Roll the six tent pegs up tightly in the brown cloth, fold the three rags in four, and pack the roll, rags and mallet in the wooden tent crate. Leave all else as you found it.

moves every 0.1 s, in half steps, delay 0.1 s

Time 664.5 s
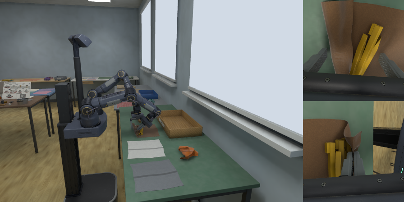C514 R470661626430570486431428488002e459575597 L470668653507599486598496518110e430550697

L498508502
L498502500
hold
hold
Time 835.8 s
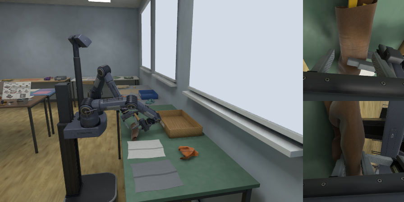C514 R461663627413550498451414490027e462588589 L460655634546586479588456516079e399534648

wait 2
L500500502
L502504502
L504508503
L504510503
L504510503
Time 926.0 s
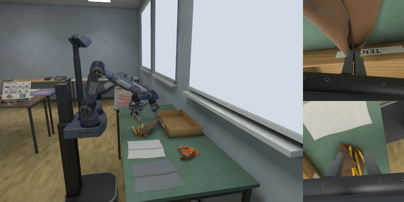C514 R472623595500599510400500507042e410524563 L514643653527596499504500600002e431553678

L486480499501498496500
L486478499
L486478499498498498500
L488478500499498496500
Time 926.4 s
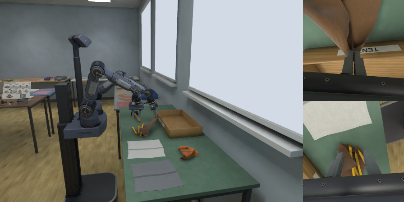C514 R472623595500599510400500507042e410524563 L511639653529596500503499600002e428548678

L486480499
L486478499501498496500
L486478499
L486478497501498496500
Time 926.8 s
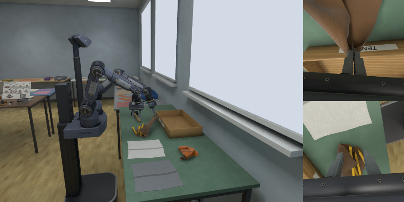C514 R472623595500599510400500507042e410524563 L509635653532595500501500600002e425543678

L486478497
L486480497499500496500
L486480499499498496500
L486480499
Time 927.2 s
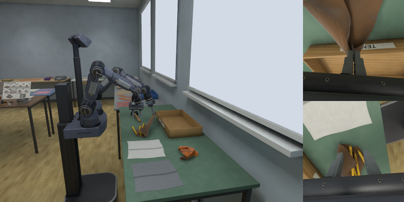C514 R472623595500599510400500507042e410524563 L507631652534594500501500600002e421540678

L486478497501498496500
L486478497501498496500
L484480497501498496500
L484478497
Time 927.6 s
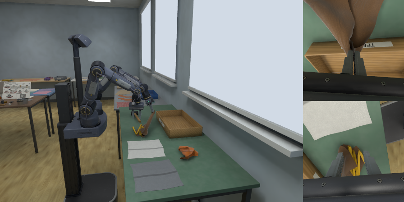C514 R472623595500599510400500507042e410524563 L504627651536593501499500600002e418536677

L484480497501498496500
L486480497
L486480497499498496500
L486480499499498496500
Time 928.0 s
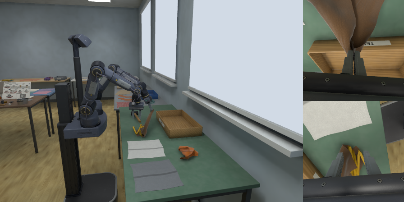C514 R472623595500599510400500507042e410524563 L501622650539592502498499600002e414533677

L484478497501498496500
L485478495501498496500
L486480497
L486478497499498496500
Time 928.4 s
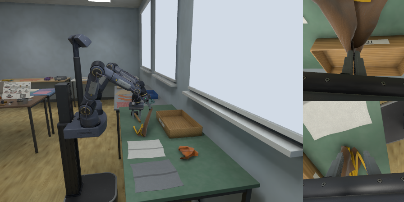C514 R472623595500599510400500507042e410524563 L499619649541591502496499600002e410530676

L486480497501498496500
L486478497501498494500
L486478497501498494500
L488476500499498494500
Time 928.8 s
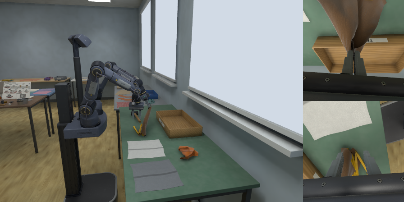C514 R472623595500599510400500507042e410524563 L496614648544590503495499600002e406527676

L488478498499498494500
L488478498501498494500
L486478497501498494500
L488476498501498494500
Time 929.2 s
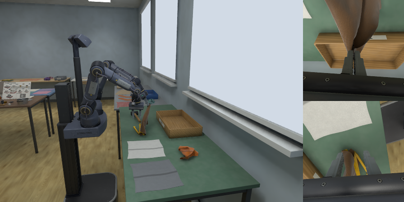C514 R472623595500599510400500507042e410524563 L494610648548588503493500600002e402525675

L488476498501498494500
L488478498501498494500
L486478497499498494500
L488478498499498494500
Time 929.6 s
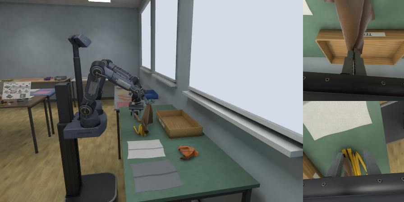C514 R472623595500599510400500507042e410524563 L492606647551586505492499600002e397522675

L488478498501498494500
L488478500501498494500
L488478498501498494500
L492486499
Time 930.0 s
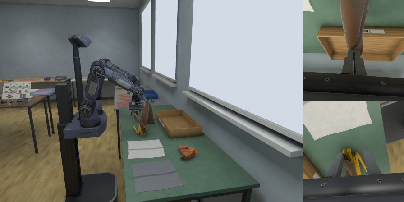C514 R472623595500599510400500507042e410524563 L490601646555584506491499600002e393520675

hold
L497498504
hold
hold
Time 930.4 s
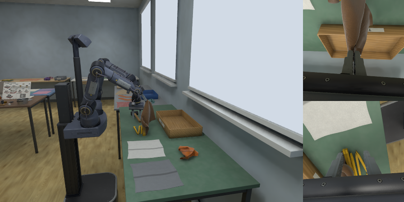C514 R472623595500599510400500507042e410524563 L489600646556583506490499599002e392520674

hold
hold
hold
hold
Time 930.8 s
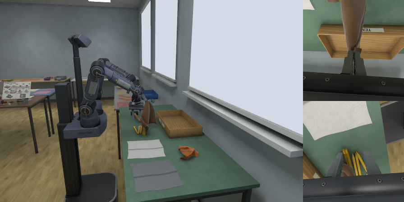C514 R472623595500599510400500507042e410524563 L489599646556583506490499599002e391520675

hold
hold
hold
hold
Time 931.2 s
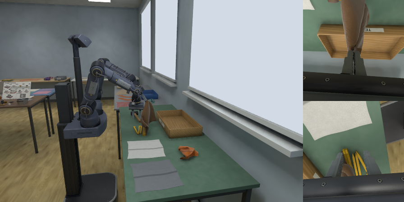C514 R472623595500599510400500507042e410524563 L489600646556583506490499599002e391520675

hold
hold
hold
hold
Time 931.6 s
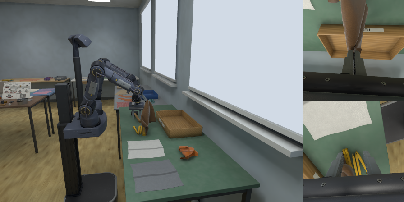C514 R472623595500599510400500507042e410524563 L489600646556583506490499599002e391520675

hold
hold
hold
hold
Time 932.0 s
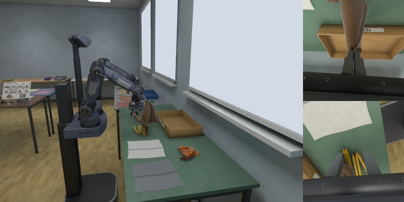C514 R472623595500599510400500507042e410524563 L489600646556583506490499599002e391520675

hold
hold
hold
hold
